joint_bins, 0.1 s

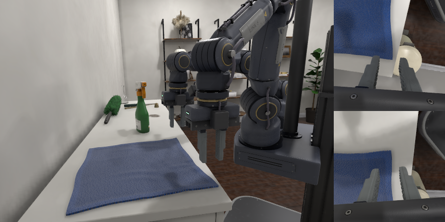R joints -72 82 -17 27 8 88 105, 303 374 871, 3 3 -100, -63 -77 -4, 30. L joints 34 -8 -45 108 -11 58 -115, 88 551 871, 0 0 -100, -64 -77 0, 30. Torso joints 387. Camera -80 934 1072, 59 -77 -22, -80 -60 -4

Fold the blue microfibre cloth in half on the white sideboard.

127 134 128 122 128 128 130 70 128 133 125 130 133 122 125 70 128
